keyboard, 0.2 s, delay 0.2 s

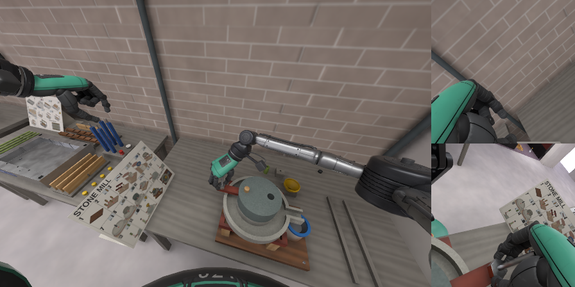R 26 508 319, 1 100 -1, -92 0 -39, 19, tips 14 30 124, 24 64 126, 5 63 125, -10 40 60, -21 40 54. L -330 212 363, 11 97 23, -41 26 -88, 13, tips 15 -27 124, 15 -68 125, 7 -43 74, -10 -40 66, -22 -39 59. Base. Head 0 42. Camera 791, 0 67 74, 100 0 0

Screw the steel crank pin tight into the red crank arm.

R> d1 s1 e20 x15 ring 0 1 -1 little -1 1 -1
